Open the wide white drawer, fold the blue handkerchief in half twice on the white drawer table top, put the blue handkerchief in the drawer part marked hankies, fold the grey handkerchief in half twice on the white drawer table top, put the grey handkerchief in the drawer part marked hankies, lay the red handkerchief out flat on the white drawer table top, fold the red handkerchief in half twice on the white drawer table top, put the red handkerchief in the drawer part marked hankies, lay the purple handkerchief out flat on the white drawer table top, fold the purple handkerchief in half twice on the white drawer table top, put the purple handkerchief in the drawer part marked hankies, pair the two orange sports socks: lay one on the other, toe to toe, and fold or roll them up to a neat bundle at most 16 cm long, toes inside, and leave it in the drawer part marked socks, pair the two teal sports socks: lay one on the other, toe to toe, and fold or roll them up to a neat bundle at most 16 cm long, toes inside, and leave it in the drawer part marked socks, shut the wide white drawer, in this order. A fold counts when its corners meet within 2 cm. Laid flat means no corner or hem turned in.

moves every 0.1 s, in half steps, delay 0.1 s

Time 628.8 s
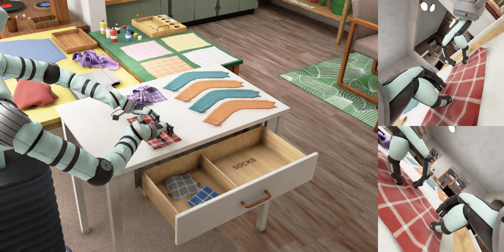C533 R480747603531589534559454566022t513523605i518557605m504557605e428711500 L464747624546588494412547512021t513477604i518443605m503443605e352695640

hold
Rt501498500 Lt500504501
hold
R496504498t501497500 Lt500505501
Rt501496500
Lt500506501
L490508488
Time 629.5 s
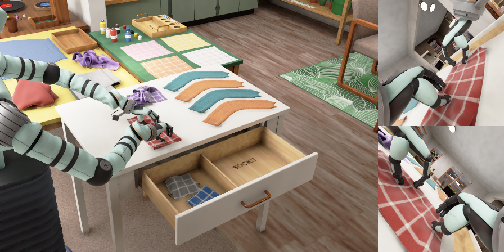C533 R479747603531589534559454566020t513524604i518557605m504557605e428711500 L464747624546588494412547512020t513476604i518443605m503443605e352695640

R492502498502496501500t501495501 L483510485t500507501
R488502496502494501500 L475510483
R482502496500492500500 L466508479500504500500t500508501
R479504494501490498500t501495502 L459508475
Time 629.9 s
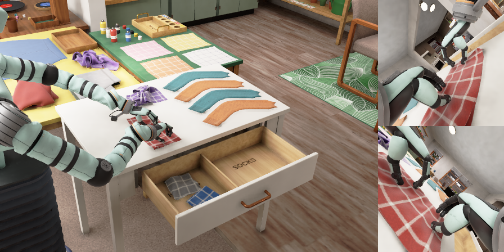C533 R478747603530588536558453567021t513523604i518557605m504557605e428711499 L462747623546588494412547512020t512475604i518443605m503443605e350696641

R478504496501488498500 L457508474t501509501
R476504495500488500500t500494502 L458508472497504501500
R478504496499488502500 L459508475
R477506497499488502500 L461508476500504500500t501509502
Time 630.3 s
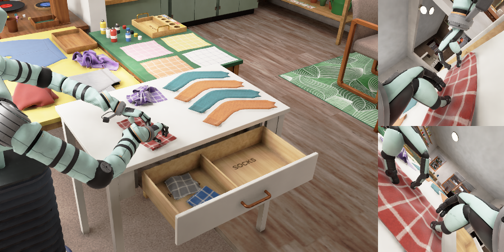C533 R474747602528588539551452571021t513524605i518557605m504557605e429710496 L454747619547588493413547514022t512477604i518443605m503443605e343701643

R477506497500488500500t501493501 L462508474500506500500
R475506496500488500500 L462508474
R475506496499488502500t501492501 L462508474499504502500
R474506498499488502500 L462508474499506502500
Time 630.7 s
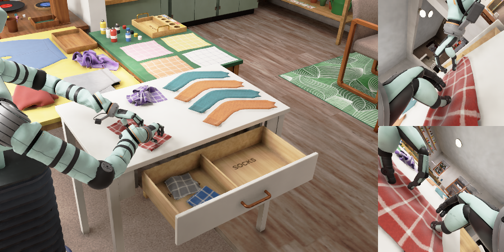C533 R470747602524588541545452576021t512524605i518557605m504557605e430708493 L447747615547588492414548516022t512477604i518443605m503443605e336704645

R474506498500486500500 L464508473t502509501
R474506498500486500500 L464508473500504500500
R471506499499488502500t501492500 L464508473500506500500t502509501
R471506499501488503500 L464510473499506502500
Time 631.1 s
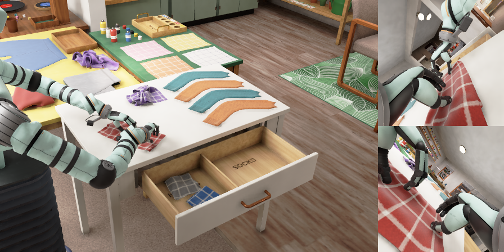C533 R465747602521588543537452580021t512523605i518557605m504557605e432706491 L440747610547588491414548519022t512477604i518443605m503443605e330707645

R470506498500488500500 L462508472499506502500
R470506498500486500500t502492501 L462508472
R470506498499486502500t502493501 L464508473500504500500t502510501
R469506500499488502500 L465508471500506500500
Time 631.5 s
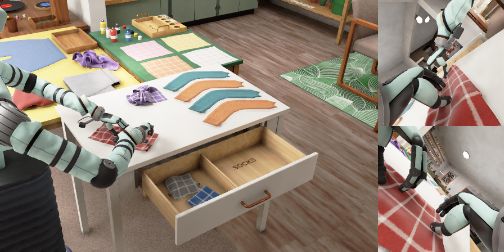C533 R460747602516588545530452583023t512521604i518557605m504557605e434704490 L433747605546588489415547522022t513477604i518443605m503443605e325709646

R467506499500488500500 L465508471
R467506499500486500500t501494502 L465508471499504502500
R465508498499486502500 L466508470497506501500
R464508500499486502500t501495502 L468508471497506501500
